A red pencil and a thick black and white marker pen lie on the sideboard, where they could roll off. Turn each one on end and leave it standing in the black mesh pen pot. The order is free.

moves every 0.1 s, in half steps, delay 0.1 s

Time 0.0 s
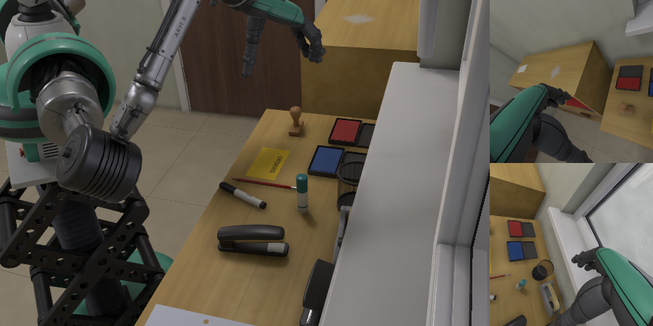C536 R507591445500600499591500541096t515488623i521606624m504606625r487607622l472604602e439600393 L489598553500600500409500459096t515512623i521394624m504394625r487393622l472396602e413575605

hold
Rm500498500
Ri498500500m500481499r500489501l500498501
Ri496500500m500456485r500458494l502476507
Ri495500500m502445462r502437467l506446496
Rm502459456r503449447l507439468
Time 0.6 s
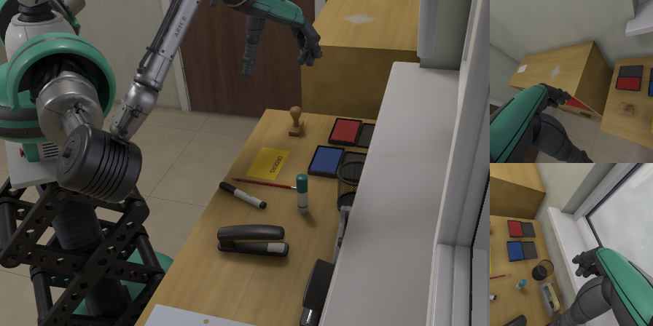C536 R507591445500600499591500541086t515488623i518605624m504573618r487577620l473589608e439600393 L489598553500600500409500459096t515512623i521394624m504394625r487393622l472396602e413575605

Ri498500500m502482469r502476456l505461455
Rr501496479l501488464
Rm500499494l500500486
Ri500499500m500500495r500501496l500501494
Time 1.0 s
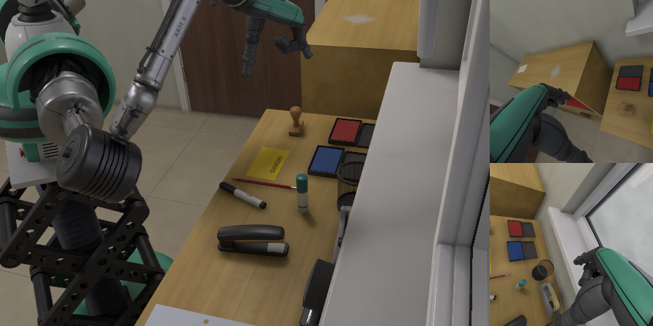C536 R507591445500600499591500541072t515488623i516605624m506544578r490539570l478538563e439600393 L489598553500600500409500459096t515512623i521394624m504394625r487393622l472396602e413575605

R496506504500498500500t500506501i500494501r500501496
R491518512500496500500t500511501i500489501
R487538519502494502500t500512501i500486498
R485554525502492502500t500511499i499486492
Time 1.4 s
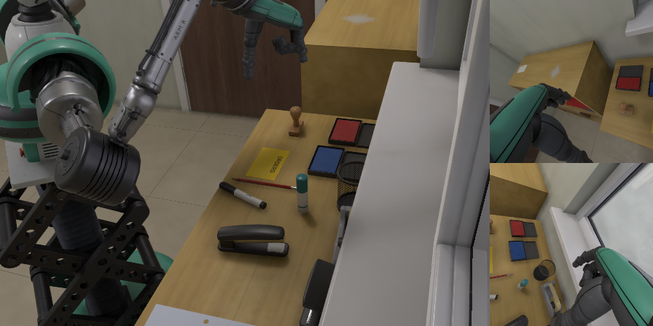C536 R506594446500600499591500542059t515496624i516596625m506544574r490540566l478539560e438601393 L489598553500600500409500459096t515512623i521394624m504394625r487393622l472396602e413575605

R482574529502488502500t500511494i500486485
R480590531504488500500t500513485i501488485
R480600531504488502500t500511484i501492491
R480604531504488502500t501509488i501497497
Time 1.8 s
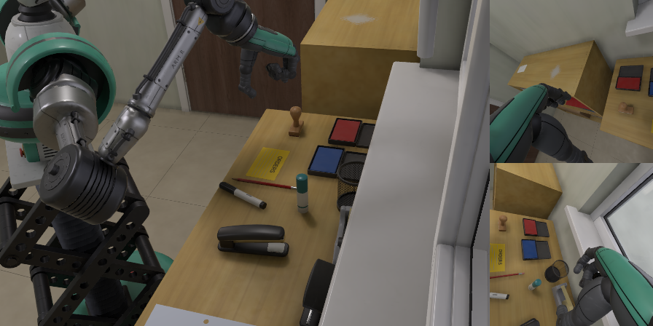C536 R501612453499600501587500550031t516514612i516576608m506544574r490540566l478539560e430608390 L489598553500600500409500459096t515512623i521394624m504394625r487393622l472396602e413575605

R482606529504486502500t500504495i500498500e464542496
R482606527504488502500t500503498e466544498
R485606525502488502500t500501500i500497499l501500499e464536496
R483610523502488502500t500501500i500500499e468532500
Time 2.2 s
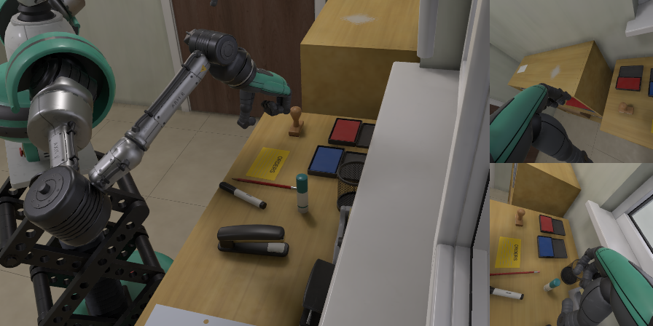C536 R498631458497600503582501557026t516518607i516574608m506544574r490540566l478539560e425614389 L489598553500600500409500459096t515512623i521394624m504394625r487393622l472396602e413575605

R485608523502488502500e470532500
R485606523504488500500i500501500e474526503
R487606521502488500500e478526503
R485610519502488502500e486524505
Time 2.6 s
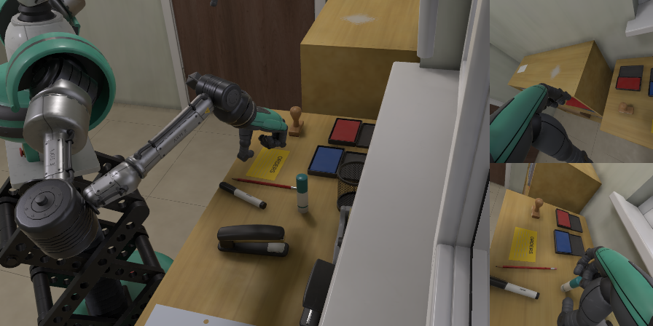C536 R495652463495600505577501564025t516519607i516574607m506544574r490540566l479539559e419620389 L489598553500600500409500459096t515512623i521394624m504394625r487393622l472396602e413575605

R487608519504488502500e490516503
R489606517504488502500e498502500
R491594514502488500500
R493580510502490500500
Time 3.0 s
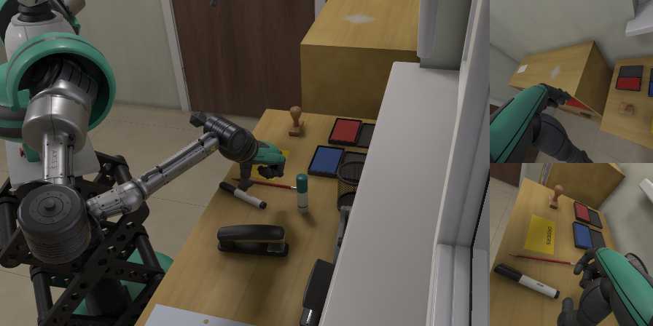C536 R492676468493600506570501571025t516519607i516574607m506544574r490540566l479539559e418623390 L489598553500600500409500459096t515512623i521394624m504394625r487393622l472396602e413575605

R496558506502494500500
R498540502
R500522500500498500500
R500510500
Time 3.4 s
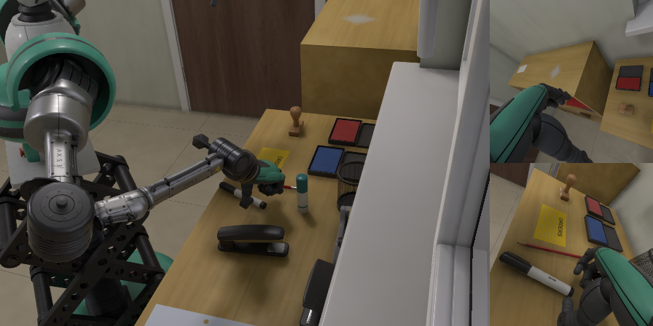C536 R491685468492599507568500573025t516519607i516574607m506544574r490540566l479539559e419622390 L489598553500600500409500459096t515512623i521394624m504394625r487393622l472396602e413575605

hold
hold
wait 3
R496504502
R494508502500500498500
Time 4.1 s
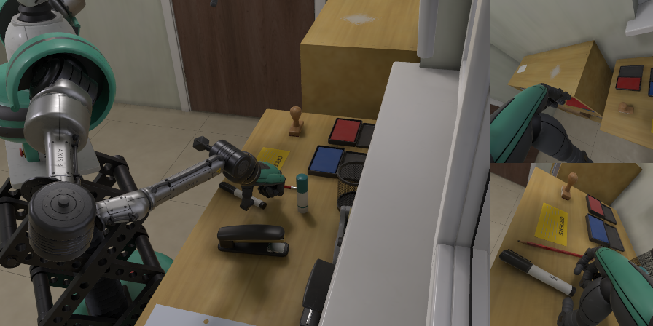C536 R491686468492599507568500574025t516519607i516574607m506544574r490540566l479539559e419622390 L489598553500600500409500459096t515512623i521394624m504394625r487393622l472396602e413575605

R492510502
R494508502t501505500i500495501
R498510502
R500512500t501504500
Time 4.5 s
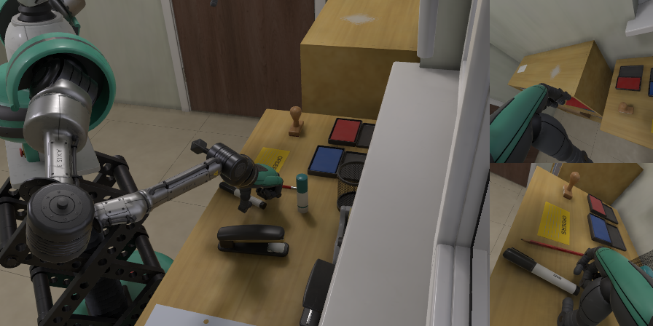C536 R490687469493599507568500574024t516520607i516573607m506544574r490540566l479539559e418623390 L489598553500600500409500459096t515512623i521394624m504394625r487393622l472396602e413575605

R500512500
R500510500t500498499i500499499
R500510500t500500499i501497498m500500499r500500499
R500512500t500501500i500500499m501500500r500501500
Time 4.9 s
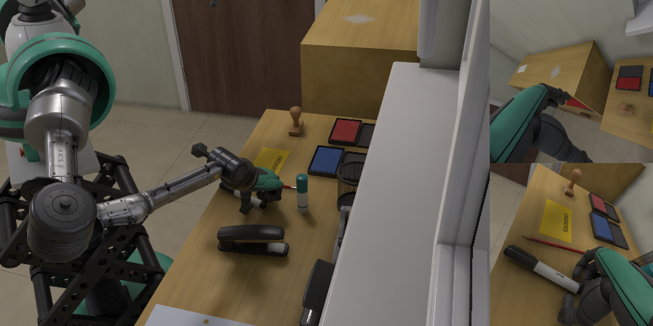C536 R490690469493599507568500574018t517523606i517569608m506544574r490540566l479539559e419623390 L489598553500600500409500459096t515512623i521394624m504394625r487393622l472396602e413575605

R500514500t500501500i500498500
R500512500i500502501m500500501r500500501e508490498
R500500500e500500500
hold
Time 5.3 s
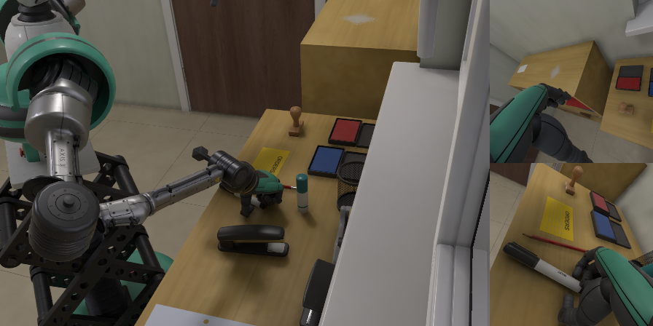C536 R490692469493599507568499574017t517524606i517568607m507543573r490541566l479539559e420622390 L489598553500600500409500459096t515512623i521394624m504394625r487393622l472396602e413575605

hold
hold
hold
Rm500500501
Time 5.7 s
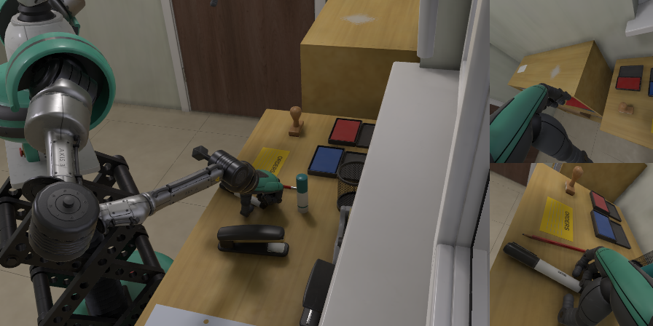C536 R490692469493599507568500574018t517524606i517570608m506543574r490540566l479539559e420623390 L489598553500600500409500459096t515512623i521394624m504394625r487393622l472396602e413575605

Ri500499500
Rt500505500i500495500
R498502498
Ri500495500
Rt501502500i501495500
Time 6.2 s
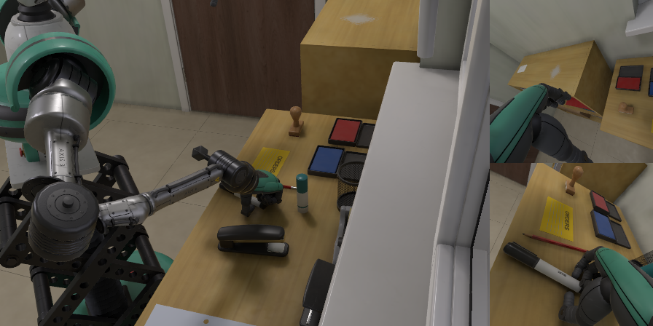C536 R490692469493599507568500574012t517528606i517566608m506543574r490540566l479539559e420623390 L489598553500600500409500459096t515512623i521394624m504394625r487393622l472396602e413575605

R500502500i501495500
Rt500502500i500499500
Rt500503500m500500501
Rt500504500
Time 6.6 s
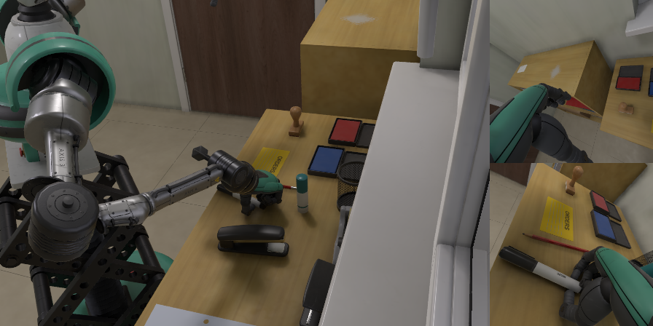C536 R490692469493599507568500574008t518530606i518562608m506543574r490540566l479539559e420623390 L489598553500600500409500459096t515512623i521394624m504394625r487393622l472396602e413575605

Rt500504500i500501500
hold
Rt500500499i500497499r500500499
Rt501503498i501494498m500500498r500500497l500501498
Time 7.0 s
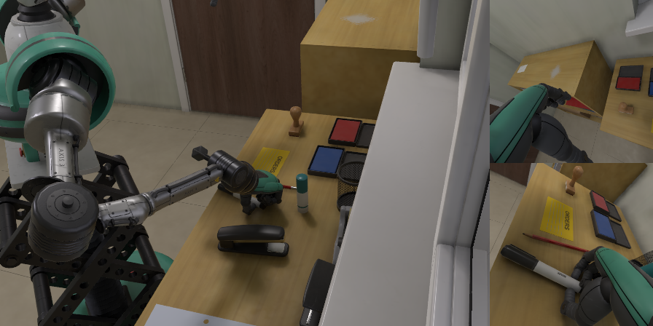C536 R490692469493599507568500574005t517533607i518563608m506543574r490540566l479539559e420623390 L489598553500600500409500459096t515512623i521394624m504394625r487393622l472396602e413575605

Rt501506496i502492496m500500497l500500497
Ri501493497m500500497r500500497
R500494500t500507497i501493497m500500497r500500497l501500498
R500486500m500500497r500500497l501501498
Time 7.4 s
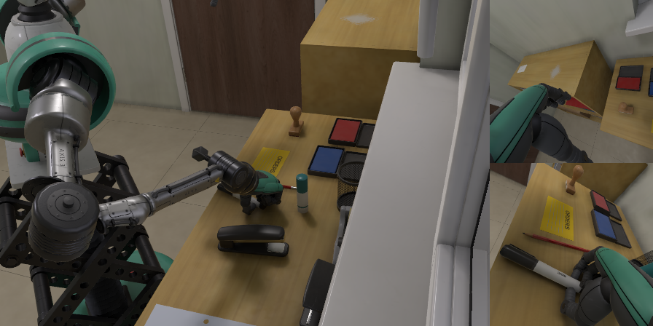C536 R490692469493599507568500574003t518534605i518561607m506543570r490540563l479539557e420623390 L489598553500600500409500459096t515512623i521394624m504394625r487393622l472396602e413575605

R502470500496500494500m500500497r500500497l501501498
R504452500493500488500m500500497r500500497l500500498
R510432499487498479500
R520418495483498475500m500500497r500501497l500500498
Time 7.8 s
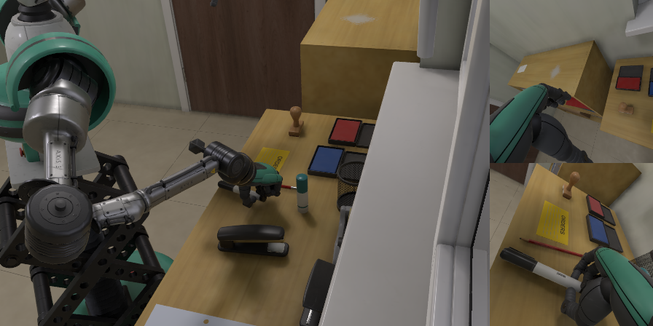C536 R491685469498600504568498574003t518534605i518561607m506543567r490540560l479540554e418623390 L489598553500600500409500459096t515512623i521394624m504394625r487393622l472396602e413575605

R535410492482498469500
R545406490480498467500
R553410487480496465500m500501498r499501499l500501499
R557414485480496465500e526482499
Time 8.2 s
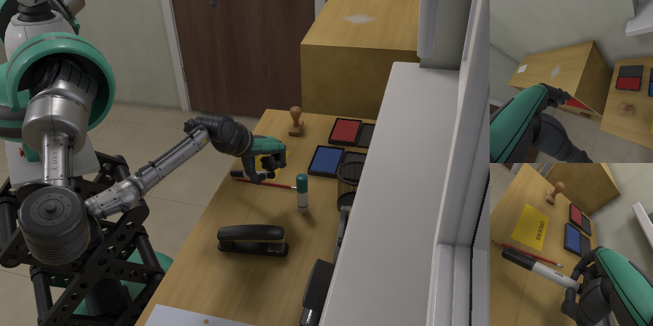C536 R499667467520598491565493575003t517534606i518560607m506543564r491541557l479540552e416624390 L489598553500600500409500459096t515512623i521394624m504394625r487393622l472396602e413575605

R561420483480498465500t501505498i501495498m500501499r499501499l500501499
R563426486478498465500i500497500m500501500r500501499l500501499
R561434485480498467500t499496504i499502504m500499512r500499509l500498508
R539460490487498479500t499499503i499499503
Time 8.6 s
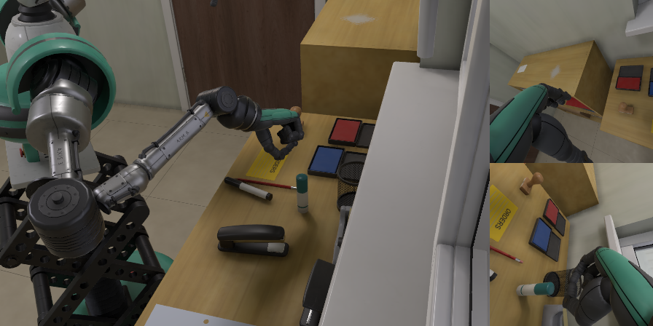C536 R512651463543588479562488578000t518540603i519553605m506545563r490542556l478541551e422621390 L489598553500600500409500459096t515512623i521394624m504394625r487393622l472396602e413575605

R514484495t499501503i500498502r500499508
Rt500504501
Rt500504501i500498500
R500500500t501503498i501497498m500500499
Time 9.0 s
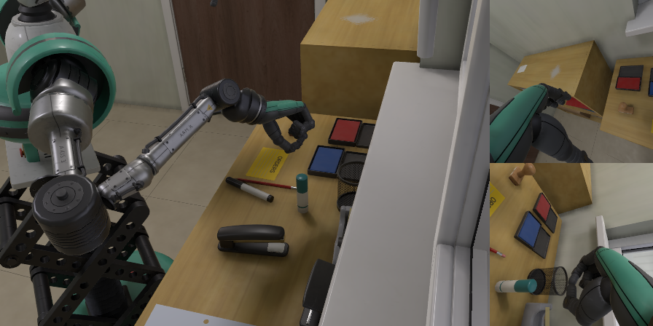C536 R516648462549584476560487579000t517540607i519553608m507543574r490540566l478539559e424620390 L489598553500600500409500459096t515512623i521394624m504394625r487393622l472396602e413575605

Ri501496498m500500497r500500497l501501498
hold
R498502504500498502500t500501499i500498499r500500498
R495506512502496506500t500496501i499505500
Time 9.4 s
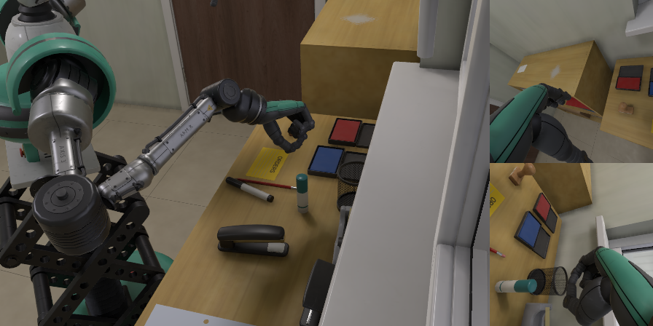C536 R516648462549584476560487579000t518540606i519552608m507543572r490540563l479540558e424620390 L489598553500600500409500459096t515512623i521394624m504394625r487393622l472396602e413575605

R493514522503494512500t499489501i498514500m500500502r500500502l500500501
R490526530505490516500t499486500i498517500l500500502
R488540537509488523500t500488501r500500502
R486554543510484529500t500493501m500500501l500499501
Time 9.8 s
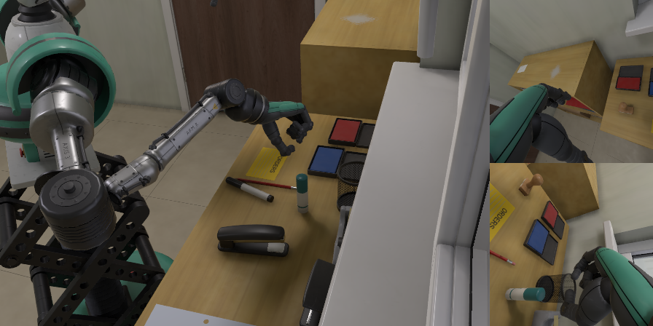C536 R514652466542588480557491582011t517529607i517566608m507543573r490540565l479540559e427617390 L489598553500600500409500459096t515512623i521394624m504394625r487393622l472396602e413575605

R485562547510482533500t500497500
R487568547512480533500
R488574543512480533500
R490580539512480533500
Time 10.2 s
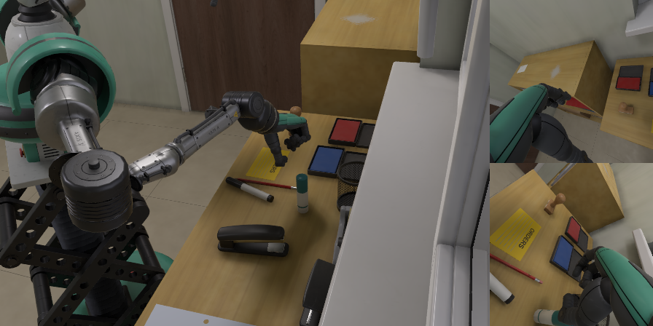C536 R510665476523597491548497588017t517525607i517570608m507543574r490540566l478539560e436611392 L489598553500600500409500459096t515512623i521394624m504394625r487393622l472396602e413575605

R492580534510482531500
R497574526511486525500
R499562516507490518500
R500546508505494510500
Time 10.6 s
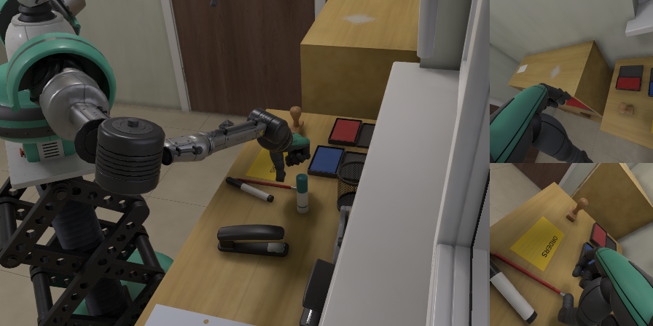C536 R508681482504600499538500593017t517525607i517570608m507543574r490540566l478539560e449601399 L489598553500600500409500459096t515512623i521394624m504394625r487393622l472396602e413575605

R498530502
hold
R498502500500500500500
hold
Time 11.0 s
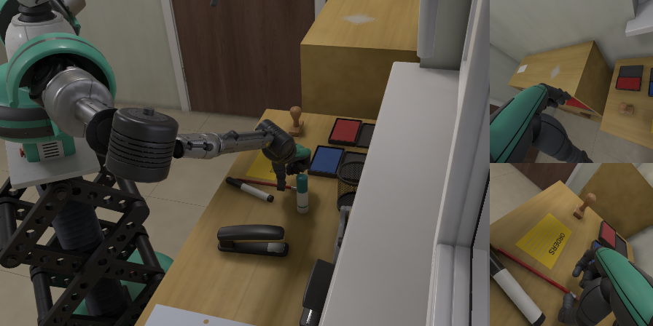C536 R507687482500600500536500593017t517525607i517570608m507543574r490540566l478539560e453599403 L489598553500600500409500459096t515512623i521394624m504394625r487393622l472396602e413575605

hold
R500500500
R500504498
R500508496
R500510494
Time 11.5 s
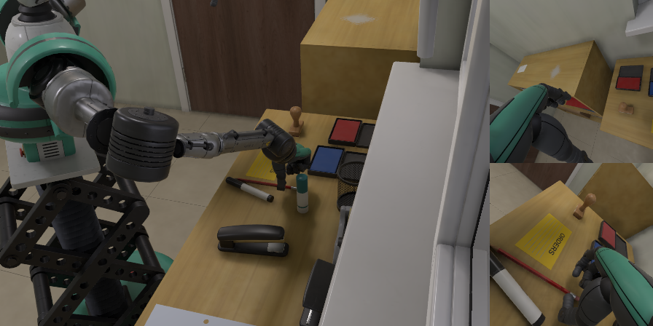C536 R508687482500600500536500593017t517525607i517570608m507543574r490540566l478539560e453599403 L489598553500600500409500459096t515512623i521394624m504394625r487393622l472396602e413575605

R500510496t500504500i500496500e504496502
R500510498t500505500i500495500e508492506
R500510500t500502500i500499500e510492509
R498512500t500502499i500498499m500500499r500500499l500501499e508494506
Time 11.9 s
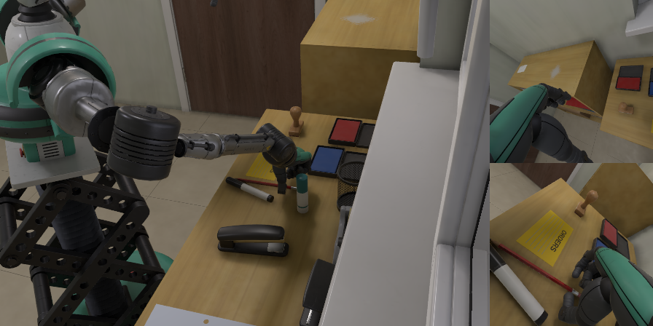C536 R508689482500600500536500593011t517528607i517566608m507543574r490540566l478539560e455598404 L489598553500600500409500459096t515512623i521394624m504394625r487393622l472396602e413575605

R498512500t500501500i500498500m500501500r500500501l501500500e508496506
R500510500t500499499i500497499r500500499e508496506
R500512500t501500500i500499500r500500501l500500501e506500506
R500512500t500501499i500498499l500501500e508498506
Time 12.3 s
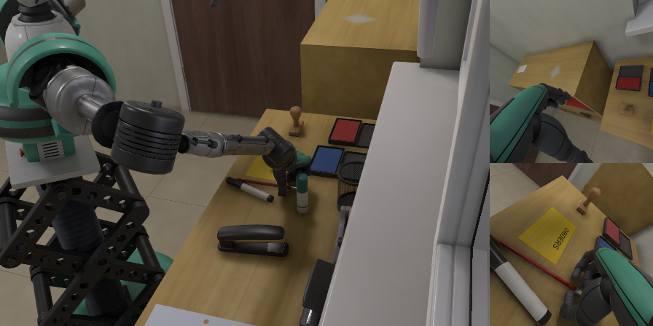C536 R507691482500600500536500593010t517529606i518564608m507544574r490540566l479539559e456597405 L489598553500600500409500459096t515512623i521394624m504394625r487393622l472396602e413575605

R500512500t500501500i500500501l500501500
R500500500t500501500i500498500
R498498498i500501501l500499500
Rt500500501
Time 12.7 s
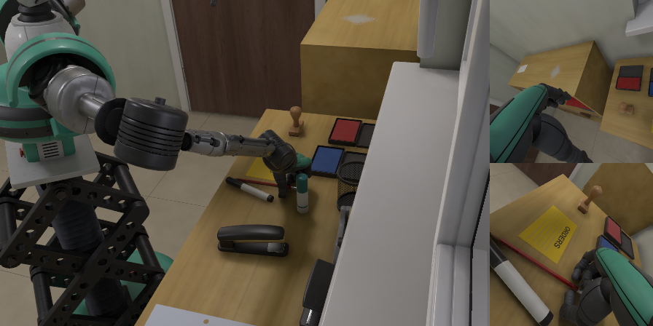C536 R508693482500600500536500593009t517530606i518563607m507544574r490540566l479540560e457597406 L489598553500600500409500459096t515512623i521394624m504394625r487393622l472396602e413575605

hold
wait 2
Rt500501500
Rt500505500i500496501
R500502500
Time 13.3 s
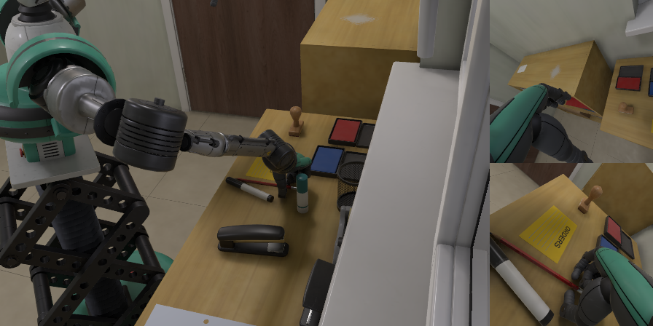C536 R507693482500600500536500593008t517531607i518563608m507544574r490540566l478539560e456597406 L489598553500600500409500459096t515512623i521394624m504394625r487393622l472396602e413575605

Ri500495500
Rt500502500i500495500
Ri500495500
Rt500502500i500495501
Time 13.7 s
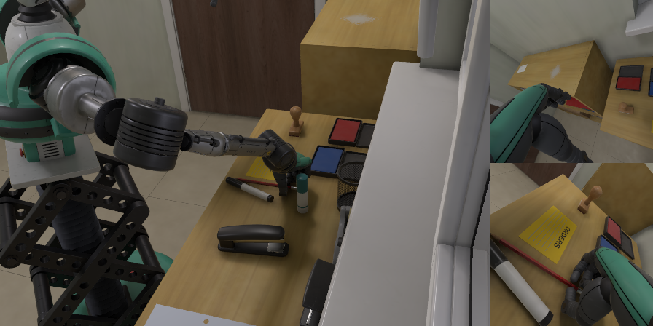C536 R508693482500600500536500593001t517535607i518558608m507544574r490540566l478539560e457597406 L489598553500600500409500459096t515512623i521394624m504394625r487393622l472396602e413575605

Rt500502500i500495501
Rt500503500i500495500
Rt500499499i500499499
Rt501502498i501498498m500500499r500500498l501501499
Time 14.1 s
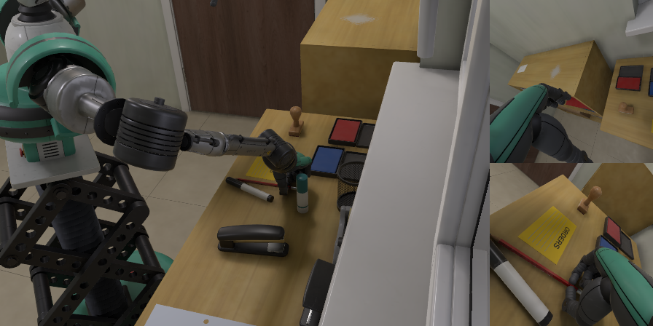C536 R508692482500600500536500593000t517536607i519554608m507544574r490540566l478539560e457597406 L489598553500600500409500459096t515512623i521394624m504394625r487393622l472396602e413575605

Ri501497498m500500497r500500497l501500497
R500500498t501504498
R498494498m500500497r500500497l500500497
R500482502498500498500i500497499m500500497r500500497
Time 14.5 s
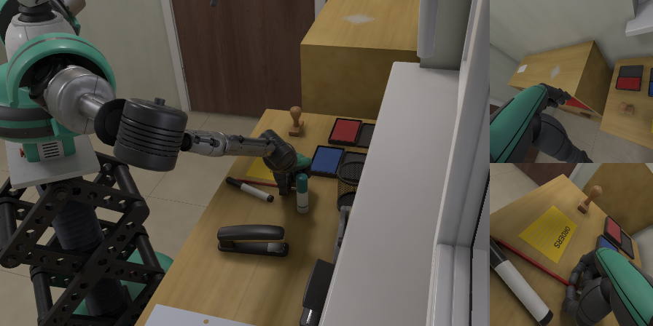C536 R508693482500600500536500593000t518536606i519554607m507544571r490540563l479539557e457597406 L489598553500600500409500459096t515512623i521394624m504394625r487393622l472396602e413575605

R503466510496500492500t500503499i500496498m500500497l501501498
R509448515495500484500m500500497r500500497l501501498
R515430513493502478500m500500497l500501498e477486483
R520416507492504471500
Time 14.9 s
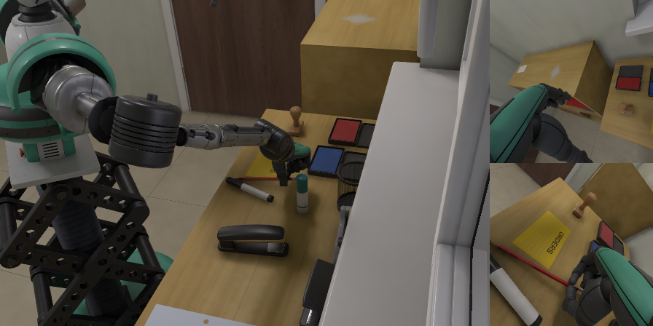C536 R509685483507600498536499593000t518537606i519553608m507544568r490540560l479540554e455595405 L489598553500600500409500459096t515512623i521394624m504394625r487393622l472396602e413575605

R526406499490504467500m500500497r500501498l500501498
R531404490488504463500
R533408480488504463500
R534414474488504463500r499502499
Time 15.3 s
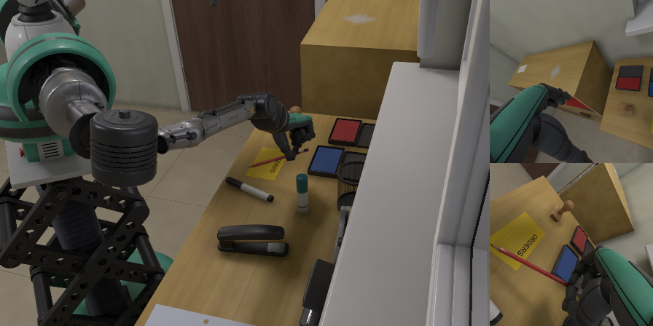C536 R516664482533594490538496592000t518537606i519553608m507544564r490541558l479541552e446600397 L489598553500600500409500459096t515512623i521394624m504394625r487393622l472396602e413575605

R536420468488502463500
R534424464488502463500
R534430460488504463500e472552492
R532434458488504463500
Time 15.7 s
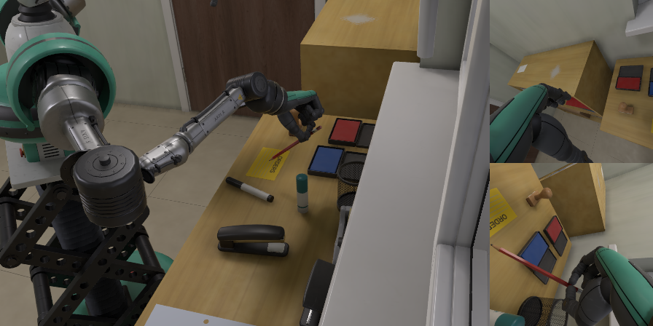C536 R524650476553583484539493592000t518537606i519553608m507544564r490542557l479541552e440611395 L489598553500600500409500459096t515512623i521394624m504394625r487393622l472396602e413575605

R533440456488504463500
R532442458488504463500
R531448456488504463500
R529454456488504463500
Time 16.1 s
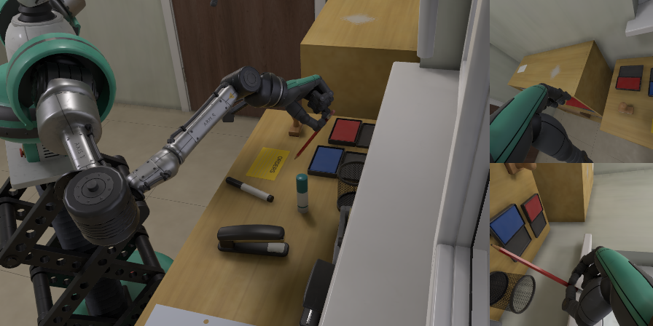C536 R531637468572565476539490591000t518537606i519553608m507544564r490542557l479541552e435619394 L489598553500600500409500459096t515512623i521394624m504394625r487393622l472396602e413575605

R526462457488504463500
R526468459488504463500
R524474459488502463500
R520482461488504463500
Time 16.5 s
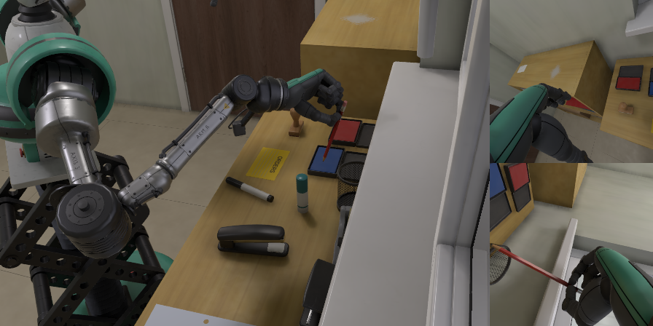C536 R538628459585543470538487591000t518537606i519553608m507544564r490542557l479541552e430627394 L489598553500600500409500459096t515512623i521394624m504394625r487393622l472396602e413575605

R516490463488504463500
R512500471488504465500
R509506478490502469500
R505510486491502475500
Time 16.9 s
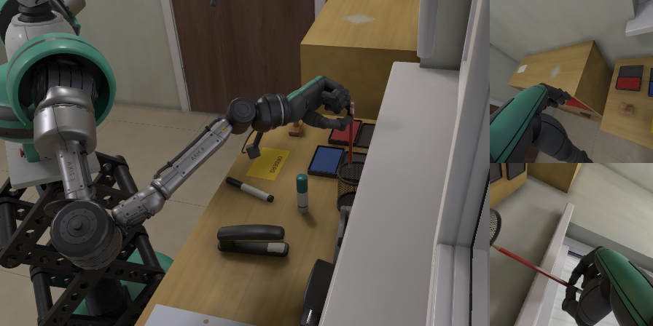C536 R541626452593516466537484592000t518537606i519553608m507544564r490542557l479541552e422639398 L489598553500600500409500459096t515512623i521394624m504394625r487393622l472396602e413575605

R502512492495502484500
R500508496497500490500
hold
hold
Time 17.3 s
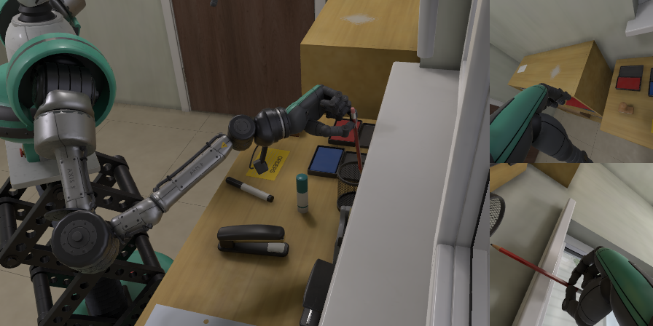C536 R542627451593507465536483592000t518537606i519553608m507544564r490542557l479541552e420645400 L489598553500600500409500459096t515512623i521394624m504394625r487393622l472396602e413575605

hold
R498502508504500504500
R497508514506498506500
R499526512508496508500
R504546506508496508500
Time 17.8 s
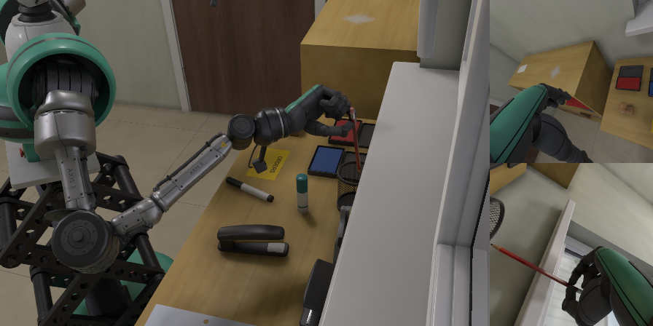C536 R541628452593510466535483592000t518537606i519553608m507544564r490542557l479541552e420645400 L489598553500600500409500459096t515512623i521394624m504394625r487393622l472396602e413575605

R504564500506498508500
R504572498504498506500
R502576498
R500574500
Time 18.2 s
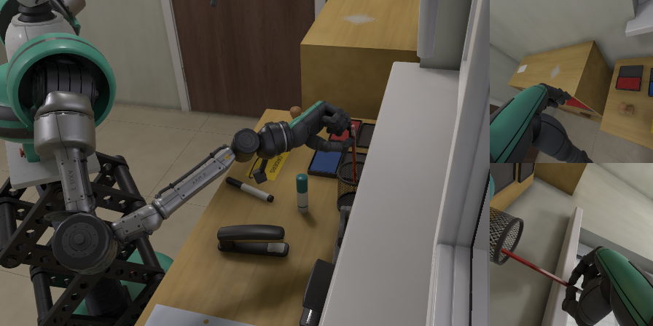C536 R542639453593516468535481592000t518537606i519553608m507544564r490542557l479541552e418648402 L489598553500600500409500459096t515512623i521394624m504394625r487393622l472396602e413575605

R498564500
R498552500
R500536500
R500522500t500502500
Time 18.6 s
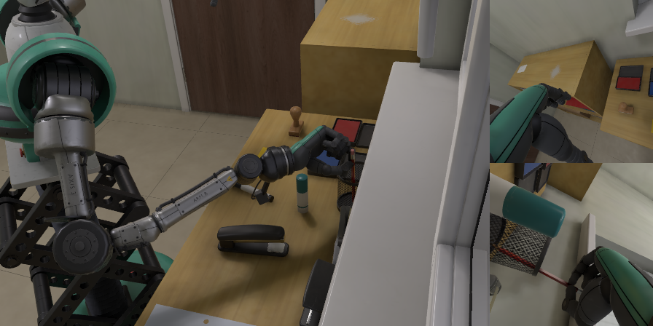C536 R542652453593517468534481592000t518537606i519553608m507544564r490542557l479541552e415654408 L489598553500600500409500459096t515512623i521394624m504394625r487393622l472396602e413575605

R500512500t500501500i500499500
Rt500499500i500501500
R500500500i500502500
Rt500498500i500502500
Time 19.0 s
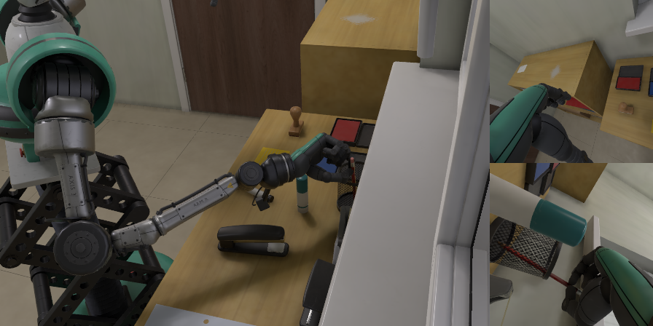C536 R542655453593517469534481592000t518536606i519554608m507544564r490542557l479541552e414656409 L489598553500600500409500459096t515512623i521394624m504394625r487393622l472396602e413575605

Rt500496500i499505500m500500501r500500501l500500501
Rt500491501i499510500m500499505r500500502l500499504
Rt500492500i499510500m500500506r501497504
Rt500495500i499507500m499500506r500498504l500499502
